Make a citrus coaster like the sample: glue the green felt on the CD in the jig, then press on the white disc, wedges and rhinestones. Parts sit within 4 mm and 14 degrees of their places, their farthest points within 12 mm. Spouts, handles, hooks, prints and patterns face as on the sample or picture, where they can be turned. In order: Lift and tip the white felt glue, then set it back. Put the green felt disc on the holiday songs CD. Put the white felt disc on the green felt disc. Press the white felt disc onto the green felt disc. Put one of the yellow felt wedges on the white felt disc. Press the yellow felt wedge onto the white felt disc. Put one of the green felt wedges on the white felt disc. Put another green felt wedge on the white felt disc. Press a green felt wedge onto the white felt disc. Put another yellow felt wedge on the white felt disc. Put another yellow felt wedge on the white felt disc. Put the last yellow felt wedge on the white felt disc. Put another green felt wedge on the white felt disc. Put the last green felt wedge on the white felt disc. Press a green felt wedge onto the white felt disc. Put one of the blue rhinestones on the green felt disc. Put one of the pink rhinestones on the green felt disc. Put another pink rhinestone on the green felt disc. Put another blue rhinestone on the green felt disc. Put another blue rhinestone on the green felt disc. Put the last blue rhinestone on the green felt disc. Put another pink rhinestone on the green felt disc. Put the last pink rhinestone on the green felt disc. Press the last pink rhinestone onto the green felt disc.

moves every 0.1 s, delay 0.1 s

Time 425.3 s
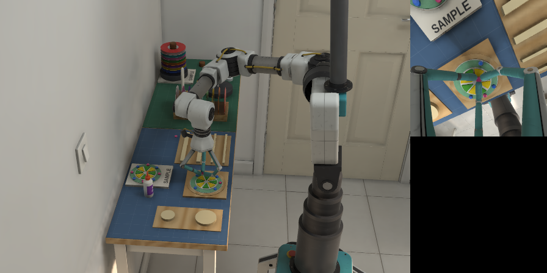C534 R492828671501600501591499541009t500490667i509505667m490506667e520750753

R473503455
R478506464
R487511478
R495514489
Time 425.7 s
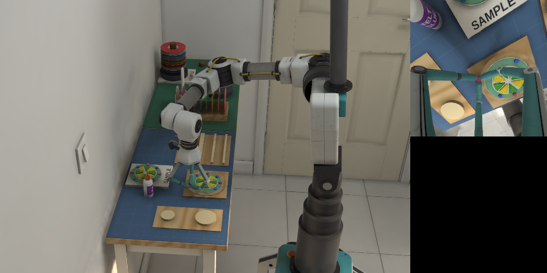C534 R481830654501600501591499541009t500490667i509505667m490506667e512752736

R500514497
R501511500
R501506500
hold
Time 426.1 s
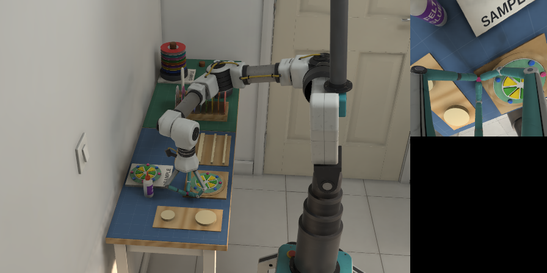C534 R480835651500600500591500541009t500490667i509505667m490506667e512754734

hold
hold
hold
Ri500500501
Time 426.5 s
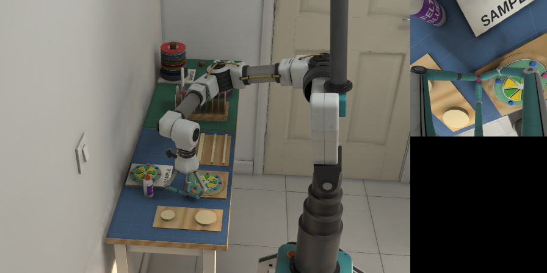C534 R480835651500600500591500541009t500490667i509505667m490506667e512755734

Rt500499500i501501500m499501500
Rt500498500i502501500m498501500
Rt500497500i502501500m497501500
Rt500495500i504502500m496502500
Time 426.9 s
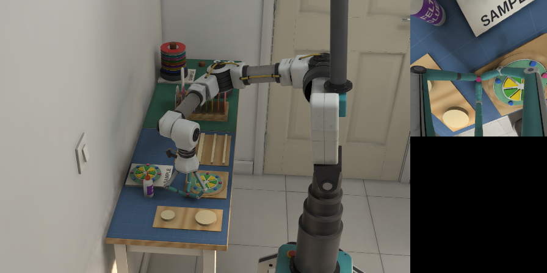C534 R480835651500600500591500541011t500489667i510506668m489507667e512755734

Rt500494500i505503500m496502500
Rm497502500
hold
hold
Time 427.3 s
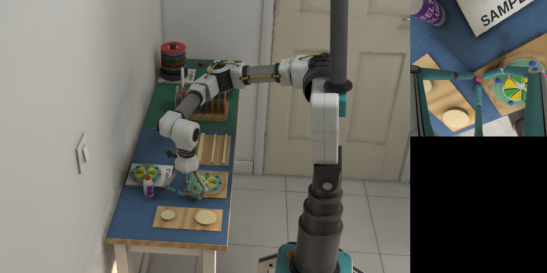C534 R480835651500600500591500541023t500482667i515509668m485509667e512755734

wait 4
R500499497
R500499494
R500499491
R500500489
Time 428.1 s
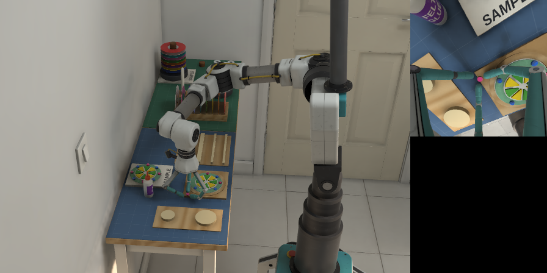C534 R480835650500600500591500541024t500482667i516509668m484509667e512755733

R500500488
R500499488
R500498489
R500495489
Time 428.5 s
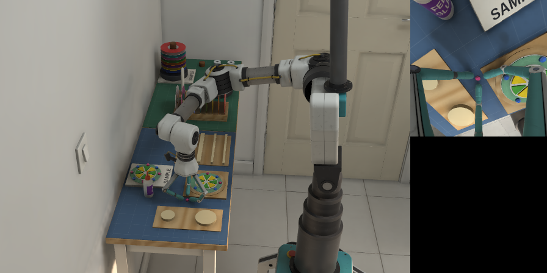C534 R479835647500600500591500541024t500482667i516509668m484509667e511755730

R500492491
R500488495
R500488498
hold
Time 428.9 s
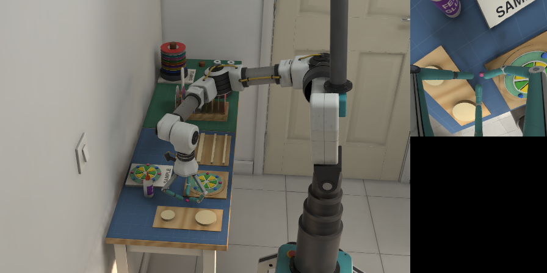C534 R479833644500600500591500541024t500482667i516509668m484509667e510754727

hold
hold
R501499500500494500500t500502500i498499500m502499500
R501499500500488500500t500504498i495497498m504497498
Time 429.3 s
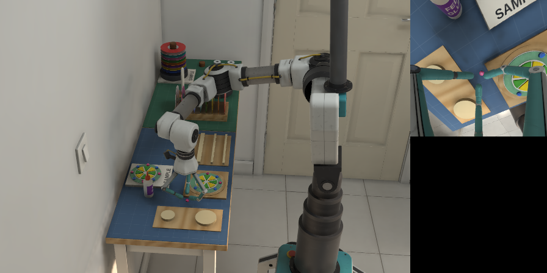C534 R479831644500600500591500541024t500482667i516509668m484509667e510753727

R501500500500482500500t500502500i498499500m502499500
R501500500500480500500t500504498i495497497m505497497
R501500500500479500500t500499501i501501501m499501501
R501500500500478500500t500499501
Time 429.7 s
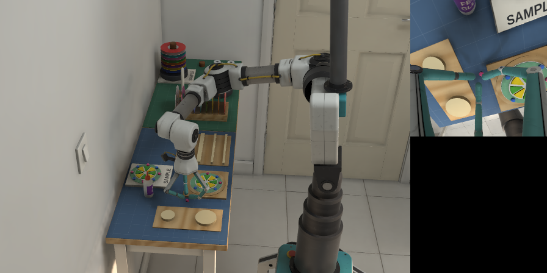C534 R479832644500600500580500560014t500486666i511506666m489507666e510753728

R502500500500478500500
R502500500500478500500
R502499500500478500500
R501499500500478500500
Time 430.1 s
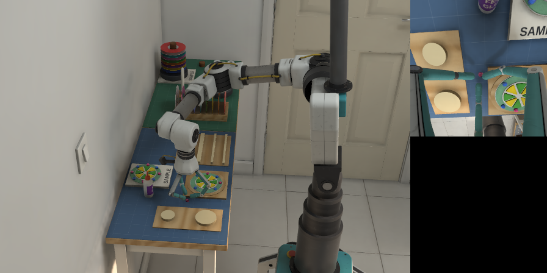C534 R480832645500600500560500580019t500484667i513508667m486508667e510752728

R501499500500478500500
R501500500500479500500
R501500500500479500500
R501500500500479500500
